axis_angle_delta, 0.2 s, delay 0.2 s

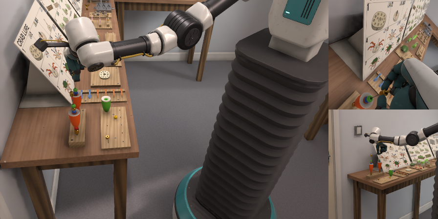R 563 -455 183, 0 0 -100, -34 -94 0, 2, tips 17 33 107, 19 57 108, 7 43 74, -10 40 66, -21 39 60. Base. Camera 949 247 691, -61 -49 -62, -69 72 10

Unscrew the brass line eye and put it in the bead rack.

position: 0.0 -0.2 -0.1; rotation: 0.00 0.01 1.00 30.2; gripper: 0.0; thumb: 0.1 0.6 -0.3; index: 0.1 -0.5 -0.3; middle: 0.0 0.0 -0.4; ring: 0.0 0.0 -0.4; little: 0.1 0.0 -0.3
base: 0.0 0.0 0.0
